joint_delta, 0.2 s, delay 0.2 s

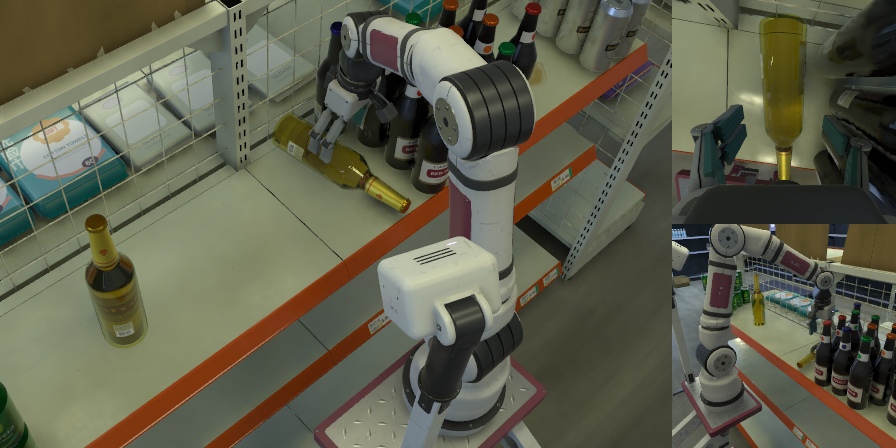R joints 0 8 -20 113 9 52 -33, 727 -120 108, 14 3 -99, 15 -99 -1, 96. Torso joints 352. Camera 29 611 1189, 41 -44 -80, -67 -74 6

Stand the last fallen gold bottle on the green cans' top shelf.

R481560478529548421460500
